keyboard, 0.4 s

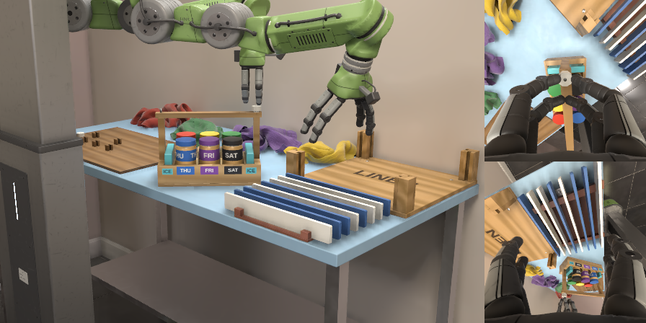R 209 309 1347, -16 94 31, -89 0 -46, 126, tips 18 -74 147, 18 74 147, -18 74 147, -18 -74 147. L 27 307 1708, 0 100 0, -6 0 -100, 14, tips 18 16 145, 18 -14 145, -18 -7 142, -18 7 142. Base. Camera 532, 0 27 96, 100 0 0

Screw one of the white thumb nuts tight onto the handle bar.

L> r8 w1 z21 thumb 0 8 2 index 0 -10 2 middle 0 -18 5 ring 0 17 5
